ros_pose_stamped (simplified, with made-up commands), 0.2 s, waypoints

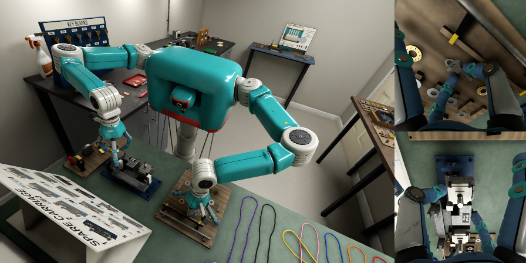R 437 -104 134, 0 0 -100, -70 72 0, 53, tips 0 -33 123, 86 0 116, 0 33 123, -89 0 114. L 454 255 21, 0 0 -100, 99 -13 0, 15, tips 0 15 123, 94 0 111, 0 -14 123, -94 0 111. Base. Camera 777 318 661, -73 -24 -64, -41 90 14
right_pose: {position: {x: 0.4371, y: -0.1040, z: 0.1344}, orientation: {x: 0.376, y: -0.926, z: 0.001, w: 0.001}}
right_gripper: {position: 0.0532}
right_thumb: {thumb_x: 0.0000, thumb_y: -0.0333, thumb_z: 0.1232}
right_index: {index_x: 0.0859, index_y: 0.0000, index_z: 0.1163}
right_middle: {middle_x: 0.0000, middle_y: 0.0333, middle_z: 0.1233}
right_ring: {ring_x: -0.0893, ring_y: 0.0000, ring_z: 0.1142}
left_pose: {position: {x: 0.4537, y: 0.2547, z: 0.0212}, orientation: {x: 0.752, y: 0.660, z: 0.001, w: 0.002}}
left_gripper: {position: 0.0151}
left_thumb: {thumb_x: 0.0000, thumb_y: 0.0146, thumb_z: 0.1231}
left_index: {index_x: 0.0939, index_y: 0.0000, index_z: 0.1106}
left_middle: {middle_x: 0.0000, middle_y: -0.0139, middle_z: 0.1229}
left_ring: {ring_x: -0.0939, ring_y: 0.0000, ring_z: 0.1107}
base: {forward: 0.0000, left: 0.0000, turn_left: 0.000}

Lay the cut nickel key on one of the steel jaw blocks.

right_pose: {position: {x: 0.4376, y: -0.1037, z: 0.1440}, orientation: {x: 0.376, y: -0.927, z: 0.001, w: 0.002}}
right_gripper: {position: 0.0538}
right_index: {index_x: 0.0949, index_y: 0.0000, index_z: 0.1098}
right_middle: {middle_x: 0.0000, middle_y: 0.0336, middle_z: 0.1232}
right_ring: {ring_x: -0.0953, ring_y: 0.0000, ring_z: 0.1094}
left_pose: {position: {x: 0.4535, y: 0.2554, z: 0.0198}, orientation: {x: 0.751, y: 0.660, z: 0.001, w: 0.002}}
left_gripper: {position: 0.0159}
left_index: {index_x: 0.0965, index_y: 0.0000, index_z: 0.1081}
left_middle: {middle_x: 0.0000, middle_y: -0.0147, middle_z: 0.1234}
left_ring: {ring_x: -0.0965, ring_y: 0.0000, ring_z: 0.1081}
base: {forward: -0.0001, left: 0.0000, turn_left: 0.000}
